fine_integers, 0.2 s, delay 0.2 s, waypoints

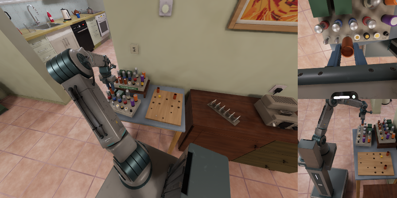R 470 -380 223, 0 0 -100, -100 -5 0, 27. Base. Head -67 47. Camera -45 77 772, 27 -63 -73, -92 -40 0
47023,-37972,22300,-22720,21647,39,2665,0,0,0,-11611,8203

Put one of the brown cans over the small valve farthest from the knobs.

54997,-34648,19708,-22709,21778,-13,0,9,-2,3,-11600,8204
